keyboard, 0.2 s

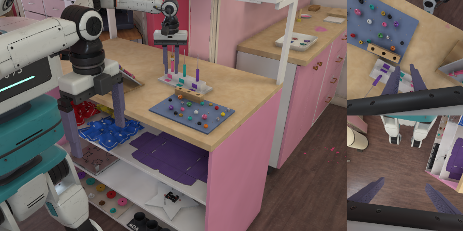R -174 430 614, 0 100 0, 55 0 84, 128. L -16 555 1262, 0 100 1, -100 0 9, 30. Base. Camera 665, -1 52 85, 100 1 0

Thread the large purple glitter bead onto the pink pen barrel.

L> a1 f17 s43
